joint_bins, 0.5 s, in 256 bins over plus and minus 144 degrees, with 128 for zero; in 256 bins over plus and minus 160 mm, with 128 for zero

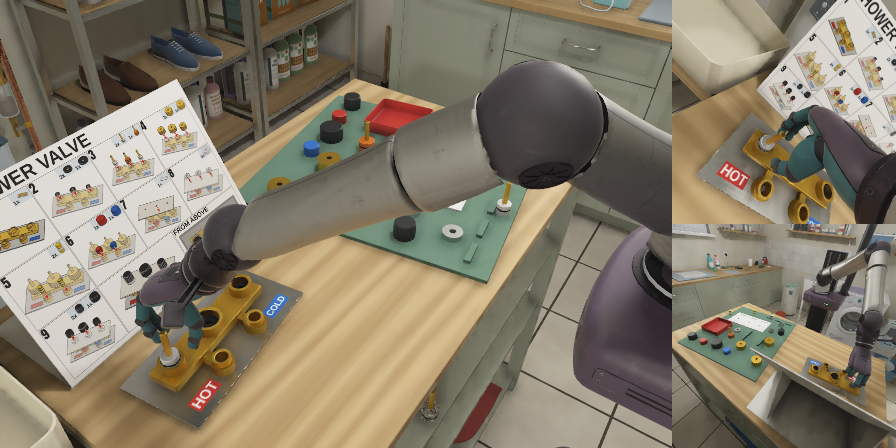R joints -56 59 -32 74 29 18 7, 609 387 929, 0 0 -100, 97 26 0, 37, tips 14 21 124, 24 72 125, 6 73 125, -10 42 57, -22 41 52. Torso joints 743. Base. Camera 115 682 1577, 45 -62 -64, -81 -59 0

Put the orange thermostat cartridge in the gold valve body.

145 120 141 138 126 121 114 120 128 129 128 128 127 128 129 127 128 128 127 132 129 127 132 128 128 128 128
